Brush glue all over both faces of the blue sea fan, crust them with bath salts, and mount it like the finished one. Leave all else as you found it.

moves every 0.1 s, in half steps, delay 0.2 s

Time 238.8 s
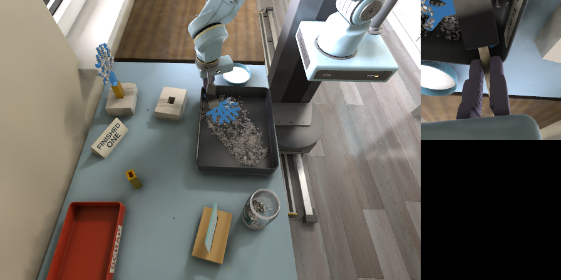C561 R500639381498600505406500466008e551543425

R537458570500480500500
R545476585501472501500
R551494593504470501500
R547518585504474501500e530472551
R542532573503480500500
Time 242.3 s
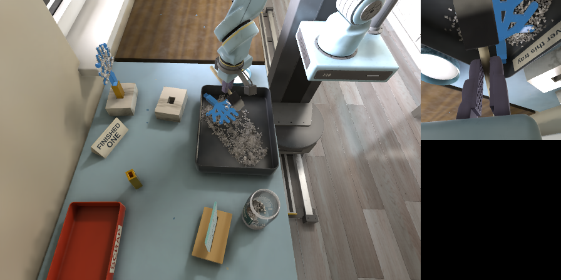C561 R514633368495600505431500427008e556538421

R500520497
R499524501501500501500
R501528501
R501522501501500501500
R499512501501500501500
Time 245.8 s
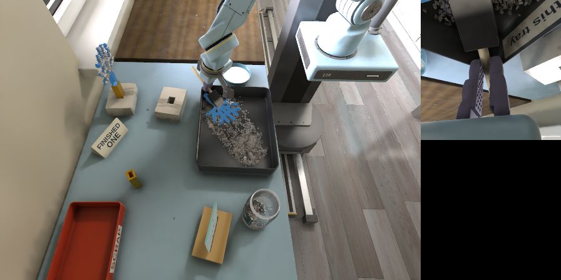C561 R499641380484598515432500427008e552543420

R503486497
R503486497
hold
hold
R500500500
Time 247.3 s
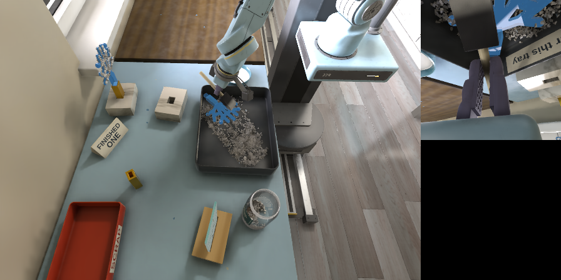C561 R509640375479597513448500415008e557539418

R486502506501496501500
R486500506502496504500
R486498506502496504500
R488500505501496501500
R486500506501496501500
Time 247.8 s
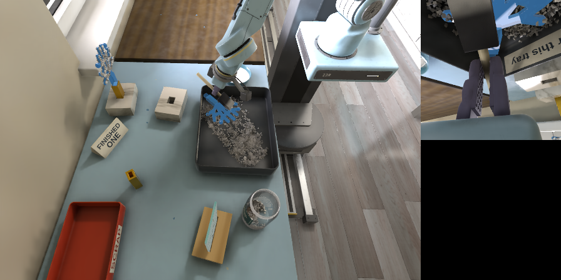C561 R506641376476596513451500413009e556539418

R486500506500494503500
R488500505500494503500
R488500505503496503500
R486500504503496503500
R488500505500496503500
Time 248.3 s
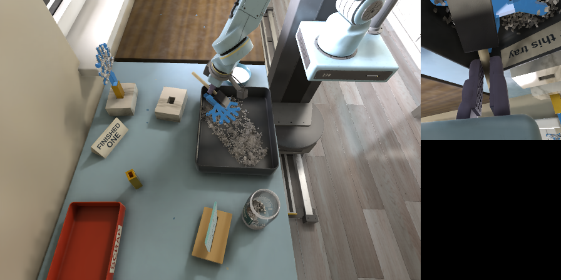C561 R502641378474596513455500411009e555540419

R486500506500496503500
R488500505501496501500
hold
hold
R499492499
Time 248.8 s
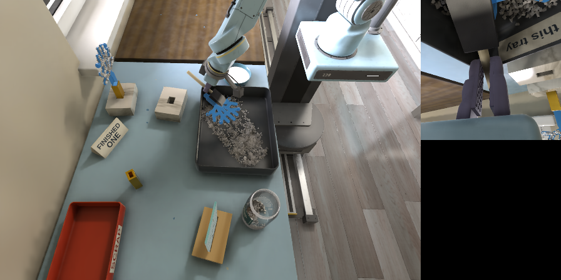C561 R499641379472595513458500409009e555541419

R499482499499500499500
R499470499498500496500
R497458500497500495500
R500450508497502495500e510478528
R508450521499506499500e516472530
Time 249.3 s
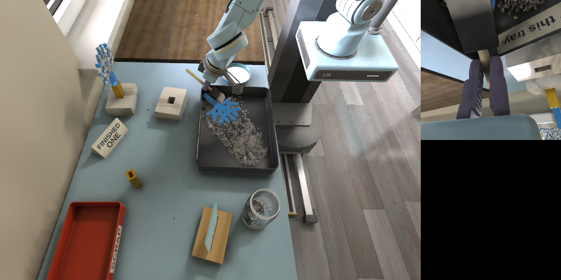C561 R498636378473596512459500409008e556538422

R521458540500510500500e529462528
R532470558501516501500e537456528
R540482578503524503500e542456532
R548496588503528503500e540460533
R549512589503526503500
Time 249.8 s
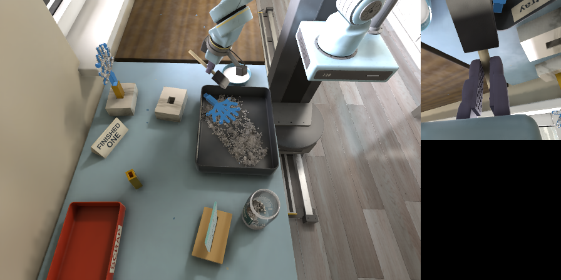C561 R502625387475596514452500412008e561530428

R543526581501522501500
R535538566501516501500
R527546551501510501500
R519548530
R511546518501502501500
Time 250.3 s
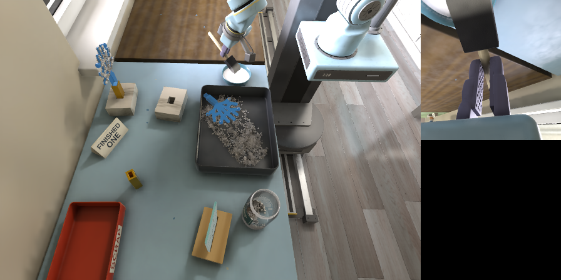C561 R514631410476595521433500425008e569523434

R505538510
R501528501
R500520500e486512498
R500514500
R500508500
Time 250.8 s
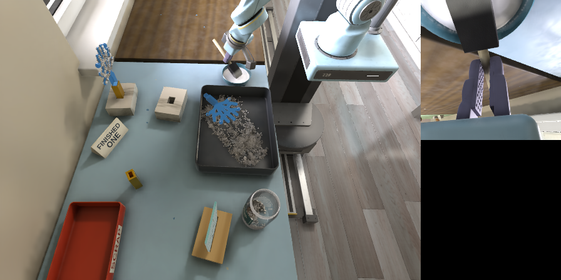C561 R516641414476594522432500427008e565527431

hold
hold
hold
hold
R500496500
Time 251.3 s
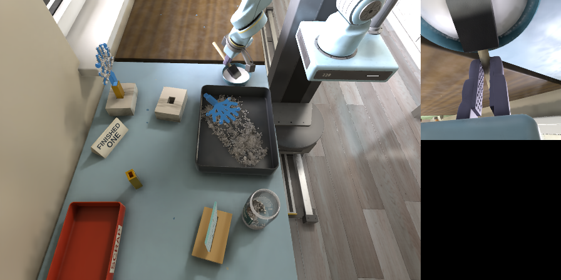C561 R516643414476594522432500427008e564527431

R500488500
R500478500
R499470499
R494460489499506499500
R489454477499510499500
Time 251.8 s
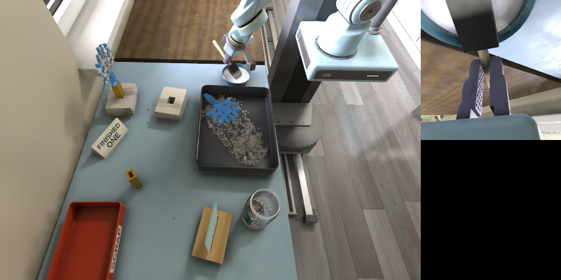C561 R516640414476594522432500426008e567525433

R482454457501516499500
R477460442501522499500
R471472424500528500500e480524466
R465484413499534501500
R463496406500538500500
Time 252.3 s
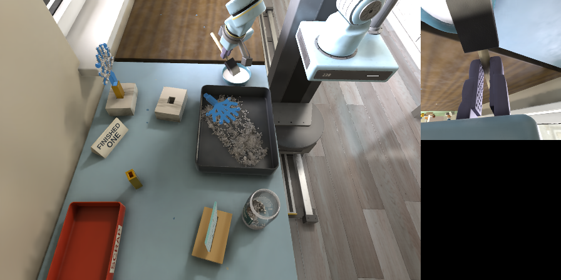C561 R512628403480595525422501437008e567526429

R465506404500536500500
R468514407501534501500
R469522414501532501500e466568435
R476526431499526501500
R480526447499520501500
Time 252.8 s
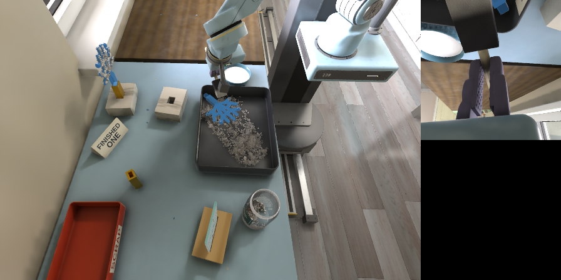C561 R503629378490595531406501467008e558542410

R488522465499512501500
R495518479500506500500
R498518493500504500500
R500522497
R499526501501500501500
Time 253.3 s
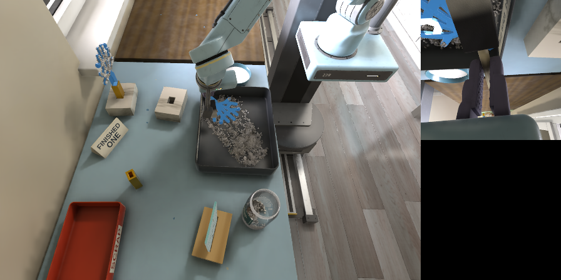C561 R500634367494595531402500480008e554551403

R499526501504498501500
R500520500
R501510501503502500500
R502504507503506500500
R502502513504510501500
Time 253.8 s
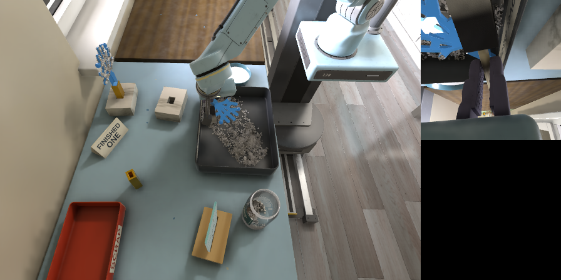C561 R500640367493594533402500480008e553554401

R504502517504512501500
R505500515503512500500
R505500515503512500500
R505500515503512500500
R505500515503512500500
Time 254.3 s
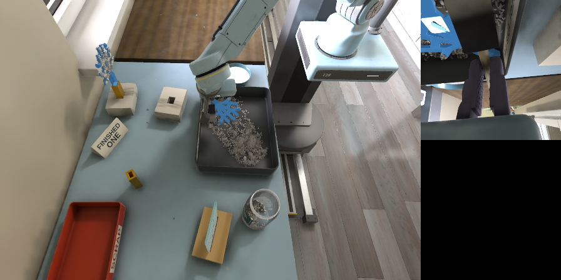C561 R500641370496593536401500489009e553554401

R505500515503512500500
R504500514503512500500e495500509
R504500514503512500500
R504500514503512500500
R506500514503512500500
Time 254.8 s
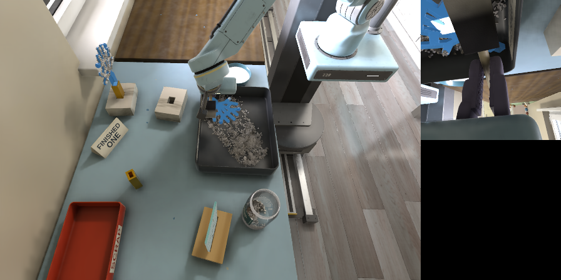C561 R502641374501592539400500502009e553554403

R505500515503512500500
R504500514503514500500
R505500512503514500500
R505500512503512500500
R504500514503512500500
